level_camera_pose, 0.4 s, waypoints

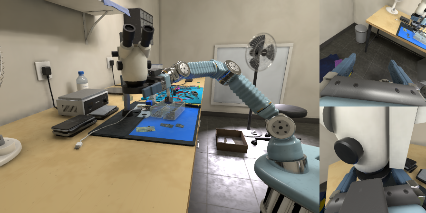R -81 123 610, -70 19 -69, -70 0 71, 94. L 551 65 290, -81 59 -5, -11 -6 99, 94. Camera 263, 0 28 96, 100 1 0
R480531402430519431430500571094 L638516323419559495489494599094

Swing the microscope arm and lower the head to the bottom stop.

R483529406430520431430501572094 L638516323419558495489494599094
